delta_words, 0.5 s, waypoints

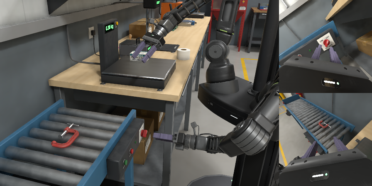R -1 351 1245, -61 64 -46, -65 -8 76, 65. L 85 695 1059, -92 9 39, 34 69 64, 32. Camera 1451, 0 40 92, 100 0 0

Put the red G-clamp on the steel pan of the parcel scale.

R left 84 down 56 near 75 tipnear 1 cw 14 tipright 6 close 15 L right 3 up 4 near 7 tipaway 1 tipleft 1
